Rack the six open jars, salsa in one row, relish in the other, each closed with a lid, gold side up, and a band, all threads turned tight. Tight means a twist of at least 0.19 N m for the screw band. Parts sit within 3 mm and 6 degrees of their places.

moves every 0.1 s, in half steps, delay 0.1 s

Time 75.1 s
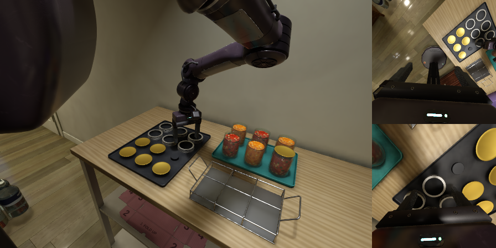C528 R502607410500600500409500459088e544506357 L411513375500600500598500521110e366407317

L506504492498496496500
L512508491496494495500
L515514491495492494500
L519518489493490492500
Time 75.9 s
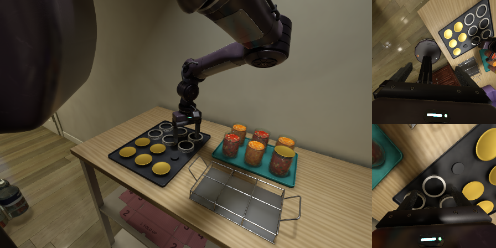C528 R503607410500600500409500459088e544506357 L418518373510599492594493534110e362412325

L541526476482476484500
L545526474481472483500
L548524474476468482500
L549522472472466481500
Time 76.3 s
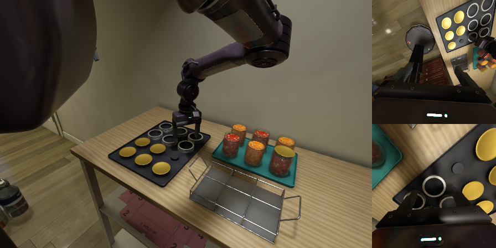C528 R503607410500600500409500459088e544506357 L427524368524595482584489553110e356419334

L549518472469464481500
L551516474467462484500
L552514472462460483500
L552510472459458484500
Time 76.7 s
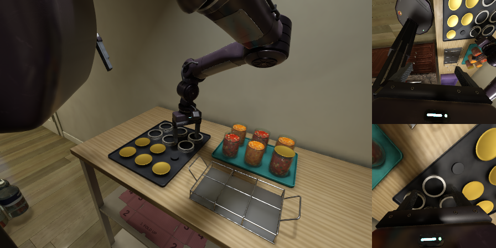C528 R502607410500600500409500459088e544506357 L439529363543585469565495576110e349433344

L548508477455456486500
L546506480451454488500
L542504485449452488500e464600517
L540502488444454487500
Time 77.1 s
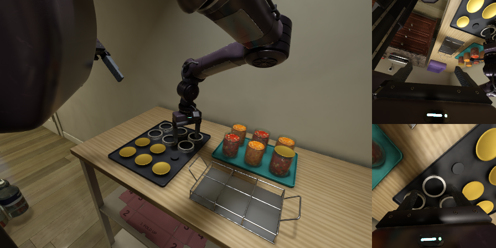C528 R503607410500600500409500459088e544506357 L451531358563567461536519591110e342450351

L535504491440454489500
L528504496438454492500
L523506500435456493500
L518510503432458493500
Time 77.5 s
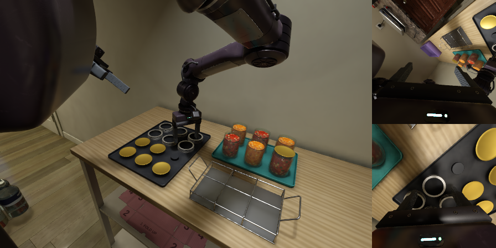C528 R502607410500600500409500459088e544506357 L459532357581544462506559581110e335472351

L512516507430458496500e480598470
L507520508430460496500
L501526508430462496500
L495530509428464495500
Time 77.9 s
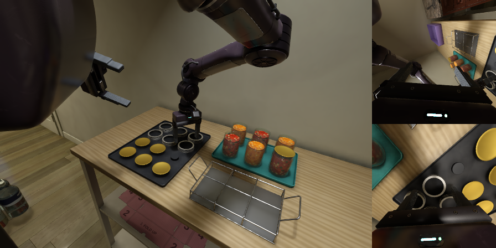C528 R503607410500600500409500459088e544506357 L462536358593523472489592538110e331493345

L490536510427464497500
L487540507430466496500e488568443
L485546503431468495500e491564440
L480550500432472496500e492552441
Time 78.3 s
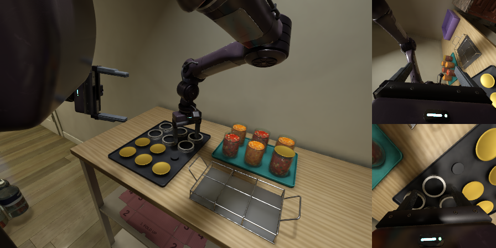C528 R503607410500600500409500459088e544506357 L461544361599510490488597480110e327509333

L477550497434474497500e494542442
L475552493438474495500
L473554489441474495500
L474554485442476496500
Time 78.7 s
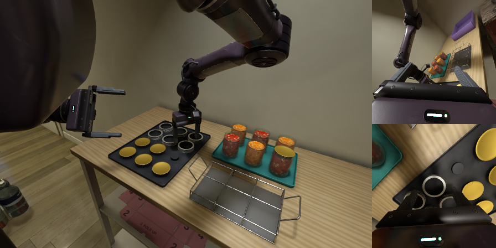C528 R503607410500600500409500459088e544506357 L456556361600506507500575433110e326519320

L475552483448480495500
L476550482452480496500e498520450
L476546479455482496500e498516450
L477542477460484497500
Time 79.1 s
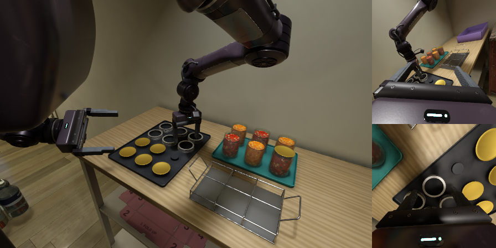C528 R502607410500600500409500459088e544506357 L450568358597509521516541410110e324524308

L479538478464486497500
L480534480470488497500
L482530481474488498500
L486522482480490497500
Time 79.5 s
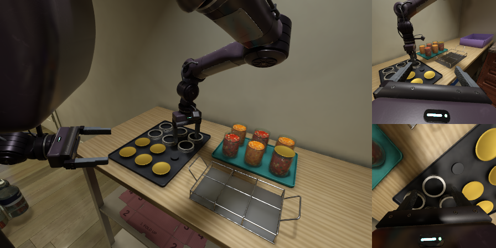C528 R502607410500600500409500459088e544506357 L446576354595514529527514405110e324525300

L491516485484494498500
L493512489490496500500
L495506494494498501500
L498502496
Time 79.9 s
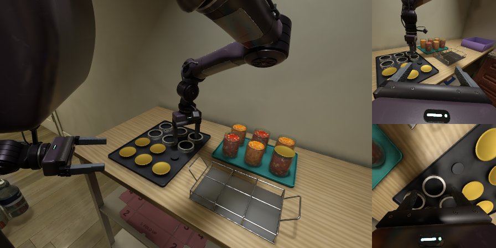C528 R502607410500600500409500459088e544506357 L443581351593517532532501405110e323525297

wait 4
L498498496
hold
L498498496
hold
hold
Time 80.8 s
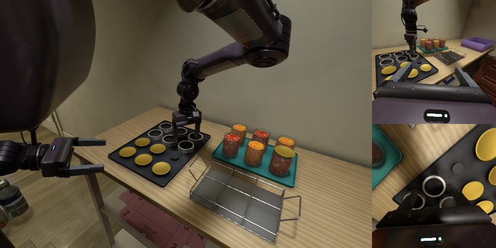C528 R502607410500600500409500459088e544506357 L443581351593518532532500405110e323525296

R500518497
R498538499
R497544498
R497538498
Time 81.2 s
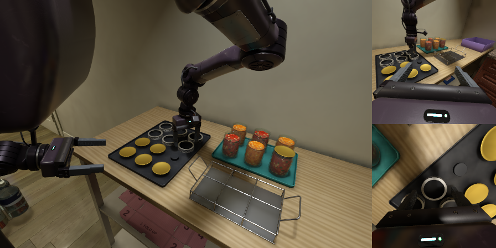C528 R502613410500600499409500460088e542508357 L443581350593518532532500405110e323525296

R500522497
R500506497
hold
hold
R498498499502500501476
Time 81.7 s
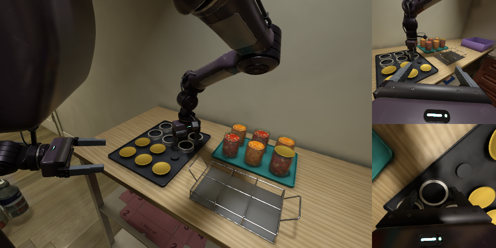C528 R502617410500600500409500459088e540511358 L443581350593518532532500405110e323525296

R498498499
R500498497500500500500
hold
hold
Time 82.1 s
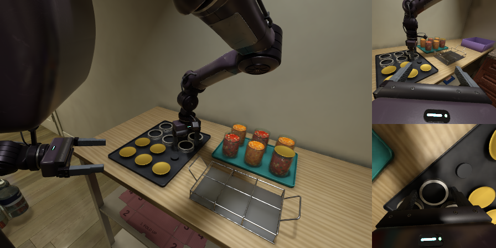C528 R502617410500600500409500459088e541510358 L443581351593518532532500405110e323525296

hold
hold
hold
R498494499500500500493
R498482499
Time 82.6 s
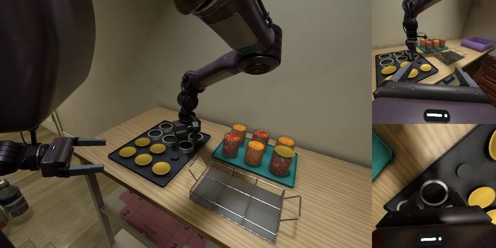C528 R502617410500600500409500459070e541510358 L443581351593518532532500405110e323525296

R500464497
R504440495500498500500
R509420495500494500500
R530408488500488500500
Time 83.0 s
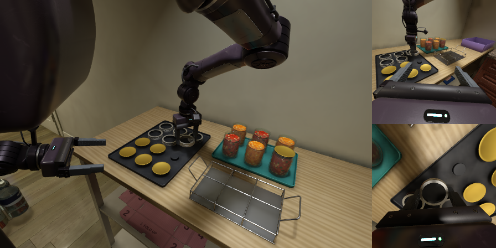C528 R503607410500600500409500458070e543507357 L443581351593518532532500405110e323525296

R554406476500482500500
R583424465500478500500
R603452456498476499500
R615476452500474500500
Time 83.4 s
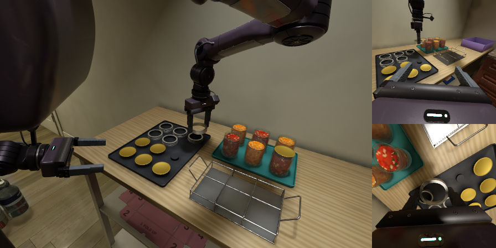C528 R517590404500600500416500446070e554494349 L443581350593518532532500405110e323525296

R617490454500474500500
R615494452500476500500
R617494454500476500500
R616492451500476500500
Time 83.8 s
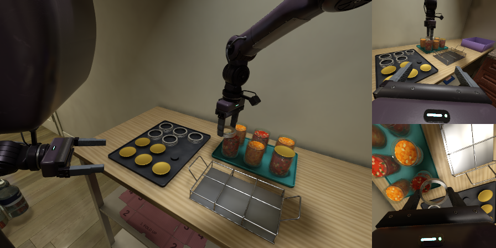C528 R544587393500600500428500430070e562479335 L443581350593518532532500405110e323525296

R616492451500476500500
R618494452500476500500
R615494452500474500500
R604494457501474498500
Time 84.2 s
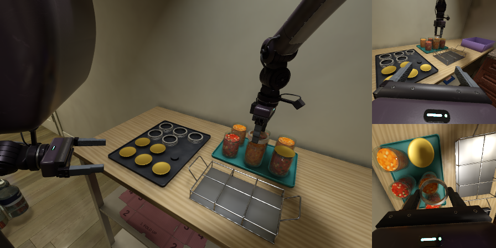C528 R570586383499600500443500418070e563468328 L443581350593518532532500405110e323525296

R591496461501476498500e500490490
R565506472500476500500e501508498
R539516482500476500500
R516522489500482497500
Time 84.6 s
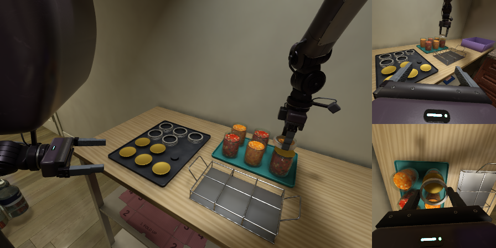C528 R588587376499600500460500409070e563465326 L443581350593518532532500405110e323525296

R504520495500488497500
R498510499
hold
hold
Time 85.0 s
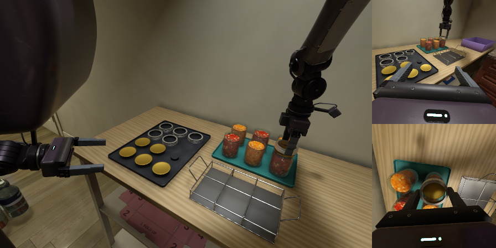C528 R589591375500600500467500406070e563468327 L443581351593518532532500405110e323525296

hold
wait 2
R498506499
R498512499
R498514496
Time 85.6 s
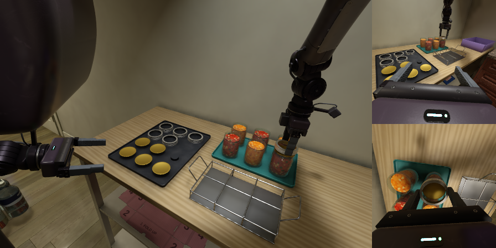C528 R589591375500600500467500406070e563468328 L443581350593518532532500405110e323525296

R498512496
R498510496
R500508497
R500504497
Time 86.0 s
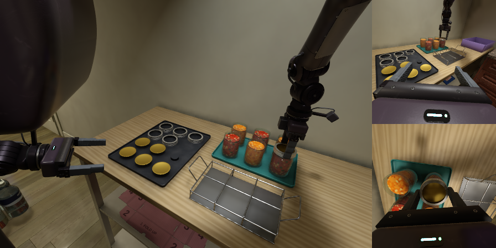C528 R589595375500600500467500406070e563470329 L443581351593518532532500405110e323525296

hold
R498502499
hold
R498502499502504501500
R497504498502530501500
